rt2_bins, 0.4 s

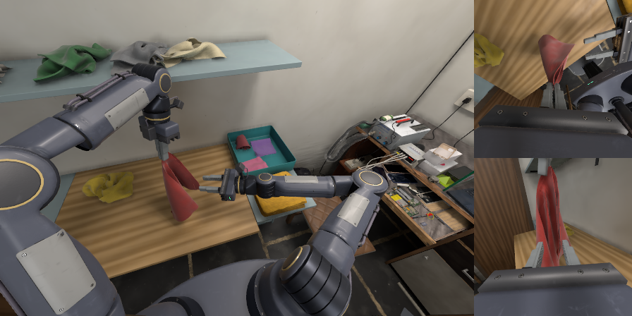R 437 -9 1036, 40 90 -13, 91 -41 -1, 38. L 478 96 1175, -16 17 -97, -73 -69 0, 2. Base. Camera 50 -23 1571, 65 -19 -73, -28 -96 0

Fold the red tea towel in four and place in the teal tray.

0 125 129 124 123 130 120 161 126 131 128 122 120 178 250 128 128 128
